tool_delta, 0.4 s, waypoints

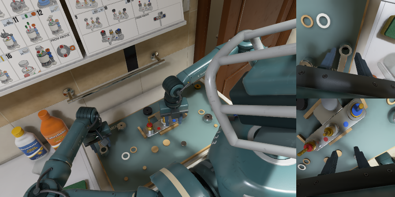R 42 719 546, 0 100 0, 99 0 13, 43. L -267 756 465, 0 100 0, -89 0 -45, 50. Base. Camera 1661, -7 72 69, 100 9 0

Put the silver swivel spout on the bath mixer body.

R434532549500500492500 L500500500 B500500500
